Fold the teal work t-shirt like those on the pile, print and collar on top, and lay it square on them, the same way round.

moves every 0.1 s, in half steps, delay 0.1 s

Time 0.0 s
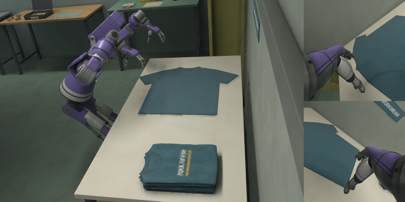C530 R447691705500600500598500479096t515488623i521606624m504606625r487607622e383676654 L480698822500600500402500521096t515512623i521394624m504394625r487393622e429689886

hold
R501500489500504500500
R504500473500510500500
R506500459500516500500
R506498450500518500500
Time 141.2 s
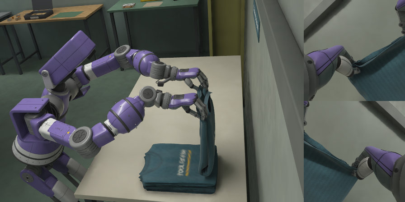C530 R529668509561578489577438485001t509535623i522549625m504553629r487547622e417670485 L538668558561578486424563517001t521464625i521447626m504451627r488453622e446649630

R546508491498500490500 L545508492498500490500
R544512492498500490500 L544510492498500490500
R538512493498500490500 L539512492497500492500
R528512493497500492500 L529512494499500493500
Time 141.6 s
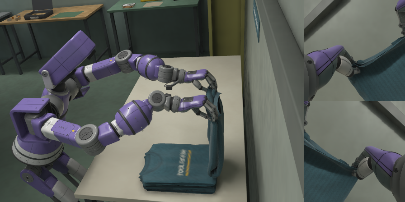C530 R539670507566574488573433486001t509535623i522549625m504553629r487547622e421672491 L547670556566574485428567516001t521464625i521447627m504450627r488453622e447653623

R520512496499500493500 L521512497499500493500
R512512497 L512512499
R507514499500500496500 L507514499497500497500
R503514497 L504514500499500497500
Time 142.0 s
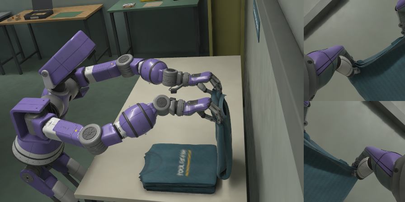C530 R542673506569571487570430487001t509536623i522549625m504553629r487547622e422674493 L551673555568571484430570516001t521464625i521447627m504450627r488453622e447657620

R503516499499500497500 L503516499499500497500
R503514499 L501514498
R500516500 L500514500
L502508501501500498500
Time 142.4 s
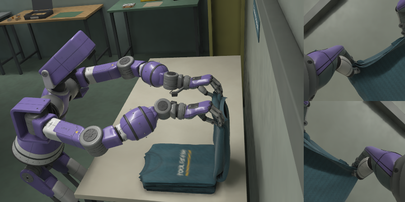C530 R542676506569571487570429487001t509536623i522549625m504553629r487547622e422676493 L551676555569571484431571515001t521464625i521447627m504450627r488453622e447659620

hold
hold
hold
hold
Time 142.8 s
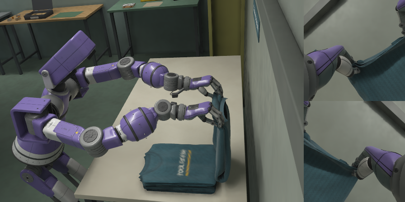C530 R542676506569571487569429487001t509536623i522549625m504553629r487547622e422676493 L551676555569571484431571516001t521464625i521447627m504450627r488453622e448659620

hold
R500500500
hold
hold
hold
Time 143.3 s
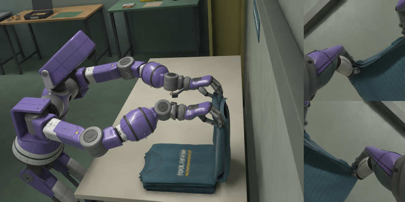C530 R542676506569571487569429487001t509536623i522549625m504553629r487547622e422676493 L551676555569571484431571516001t521464625i521447627m504450627r488453622e448659620

R488500501e492498488 L488500503
R476500504e485502475 L476502504
R469502505e482506472 L468502507e499486535
R469504505 L468504507
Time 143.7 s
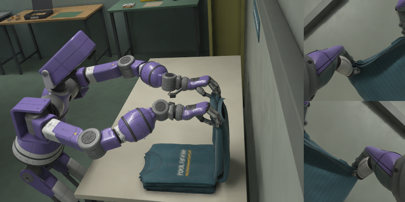C530 R538677507569571487569429487001t509536623i522549625m504553629r487547622e419677489 L547677556569570484431571516001t521464625i521447627m504450627r488453622e448658625

R469506505 L470504508
R469512505 L471512506
R471514504 L470512504
R471514506 L469514505
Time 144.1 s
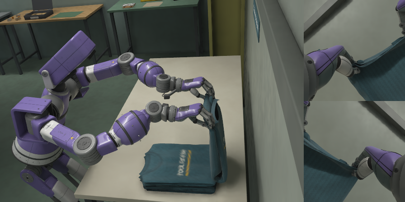C530 R532678508570571487569429487001t509536623i522549625m504553629r487547622e415679485 L541678557569570484431571516001t521464625i521447627m504450627r488453622e448657631

R467518505 L467518505
R466518506 L466520506
R464520506 L466520506e498502523
R464520506 L464520506e497496521
